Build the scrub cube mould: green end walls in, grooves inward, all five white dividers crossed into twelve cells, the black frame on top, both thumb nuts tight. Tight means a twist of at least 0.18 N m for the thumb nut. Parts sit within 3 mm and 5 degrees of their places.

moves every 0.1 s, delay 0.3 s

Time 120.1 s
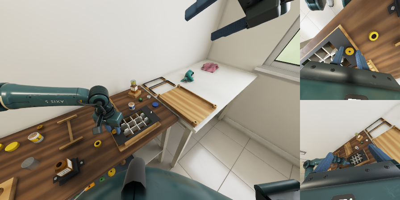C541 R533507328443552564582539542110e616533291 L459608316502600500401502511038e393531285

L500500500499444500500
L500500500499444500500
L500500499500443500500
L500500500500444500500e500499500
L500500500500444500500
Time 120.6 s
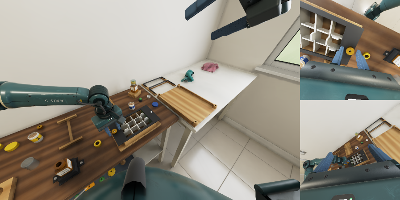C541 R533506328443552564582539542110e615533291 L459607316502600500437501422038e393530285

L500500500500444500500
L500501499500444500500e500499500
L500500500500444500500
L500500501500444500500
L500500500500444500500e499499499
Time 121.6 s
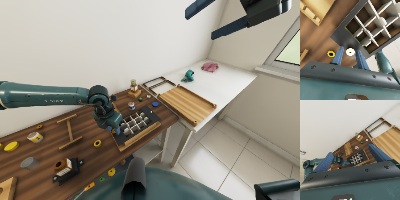C541 R533506328443552564582539542110e615532291 L459607316502600500596498473038e393530285

L500500500
L500500500500501500462
hold
L500500500
hold
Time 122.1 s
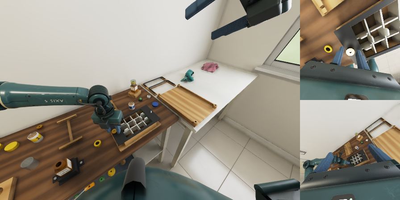C541 R533506328443552564582539542110e615532291 L459607316502600500600498492037e393530285

hold
hold
L499500500500521500500
L499500500500543500500e500498500
L499500500500554500500
L499500500500555500500
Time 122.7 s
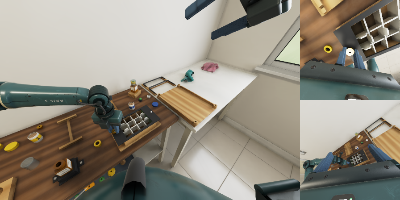C541 R533506328443552564582539542110e615532291 L459607316502600500599498489023e393530285

L498500500500555500500
L498500500501555500500e498498498
L498500500501555500500
L498500501501555500500
L498500501500555501500
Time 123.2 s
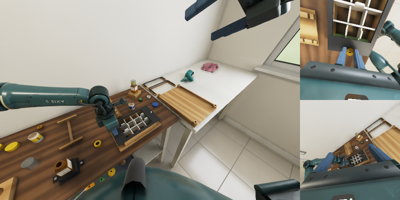C541 R533507328443552564582539542110e615533291 L459608316502600500550499413023e393531286

L498500501501555501500e500499500
L498500501501555500500
L498500501501555500500
L498500501501555500500
L498500501501555500500e499498499
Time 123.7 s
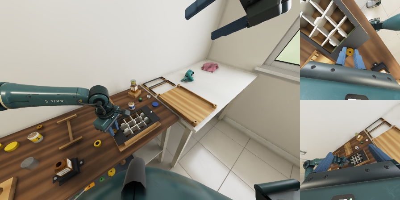C541 R533506328443552564582539542110e615532291 L459607316502600500456501410023e393531285

L498500501501555500500
L499500502501555500500
L499500502501555500500
L499500502501552500500e500498500
L499500502501538500500
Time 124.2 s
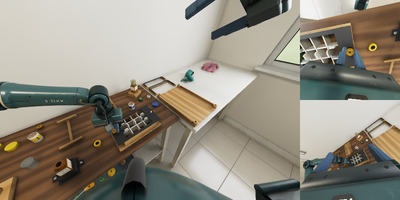C541 R533506328443552564582539542110e615532291 L459607316502600499401502485023e393531285

L499500501501523500500
L499500501501514500500
L499500501501513500500
L499500501501513500500
L499500501501512500500
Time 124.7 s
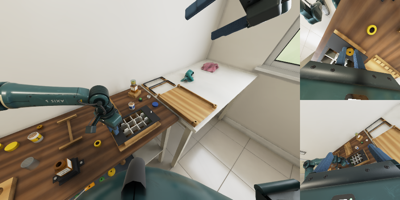C541 R533506328443552564582539542110e615533291 L459607316502600499413502550023e393531286

hold
L499500501500503500500
hold
hold
L499500501500500500515
